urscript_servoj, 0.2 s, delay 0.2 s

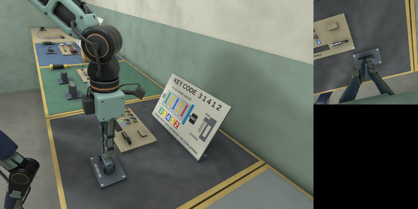R joints 20 51 10 78 -11 52 -37, 607 -146 71, 0 -1 -100, 50 -87 1, 8. Torso joints 387. Camera 698 -536 437, 7 87 -49, 100 -3 9
servoj([0.3533, 0.8913, 0.1773, 1.3578, -0.1863, 0.9080, -0.6440])
rq_move(240)
set_torso([0.387])

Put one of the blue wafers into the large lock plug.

servoj([0.3156, 0.8624, 0.1800, 1.3595, -0.1809, 0.9359, -0.6077])
rq_move(238)
